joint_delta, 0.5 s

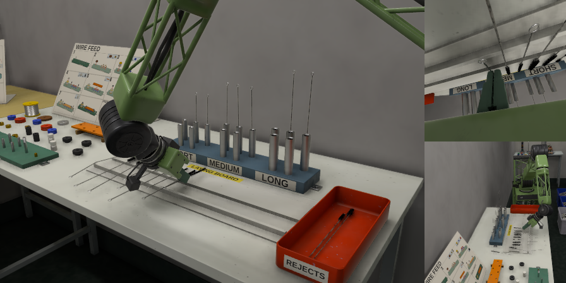R joints -3 51 98 -53 58 -35, 867 -122 803, -13 -69 -71, 98 -21 2, 0. Torso joints 562. Base. Camera 401 610 1206, 45 -83 -33, -88 -47 -1

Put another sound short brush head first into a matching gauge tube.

R530472442522535819499 B500500500
